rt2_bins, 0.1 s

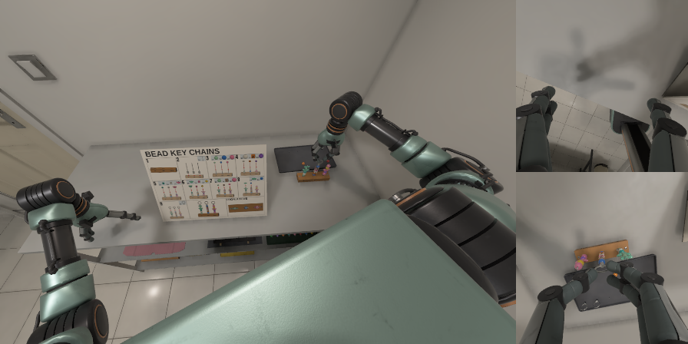R 413 -467 948, 0 0 -100, 50 86 0, 12, tips 0 -15 145, 12 14 146, -12 14 146. L 522 340 876, 0 0 -100, 0 -100 0, 126, tips 0 75 145, 12 -74 147, -12 -74 147. Base. Camera 119 -33 1486, 52 -26 -81, -44 -90 0

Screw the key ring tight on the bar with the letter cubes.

0 128 128 129 128 128 171 231 128 128 128 128 128 128 128 128 128 128 128 128 128 128 128 0 128 128 128 128 128 128 128 128 128 128 128 128
